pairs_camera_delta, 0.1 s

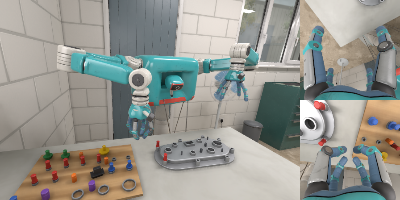R -40 132 547, -4 96 28, -95 -13 29, 23, tips 0 -19 123, 18 0 122, 0 18 122, -17 0 122. L 410 -23 726, -4 96 27, -86 11 -49, 126, tips 0 73 123, 73 0 123, 0 -73 123, -73 0 123. Base. Camera 1253, 4 -96 -27

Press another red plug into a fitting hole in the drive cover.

R: position x=-40 y=+3 z=-15 rotation rx=-0.3 ry=+8.2 rz=+2.3 grip=+3 thumb thumb_x=+0 thumb_y=-2 thumb_z=+0 index index_x=+2 index_y=+0 index_z=+0 middle middle_x=+0 middle_y=+2 middle_z=+1 ring ring_x=-2 ring_y=+0 ring_z=+1 | L: position x=+0 y=+0 z=+0 rotation rx=-0.1 ry=+0.0 rz=+0.0 | base forward=+0 left=+0 turn_left=+0.0
